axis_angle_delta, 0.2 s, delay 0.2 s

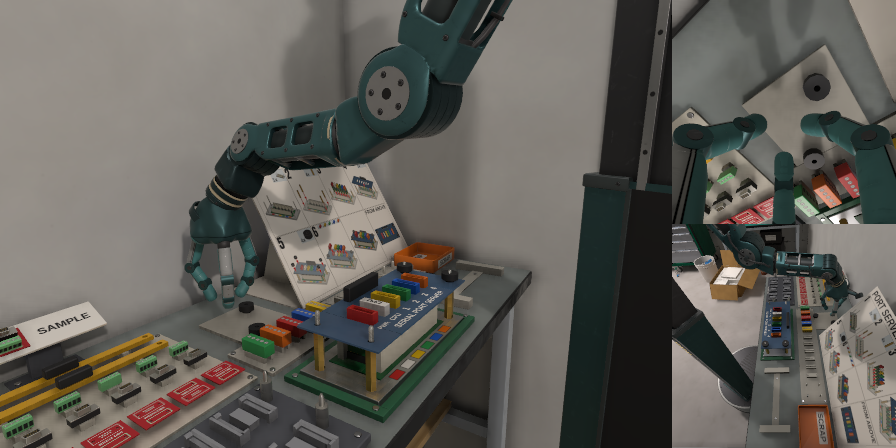R 342 -417 59, 0 0 -100, -84 55 0, 35, tips 0 -26 152, 22 13 152, -23 13 152. Base. Camera 415 270 320, -35 -91 -22, -93 37 -3

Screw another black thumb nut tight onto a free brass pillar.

position: -0.5 0.8 0.1; rotation: -0.03 0.01 1.00 16.9; gripper: 3.5; index: -0.1 0.0 -0.1; middle: 0.1 0.0 -0.1
base: 0.0 0.0 0.0
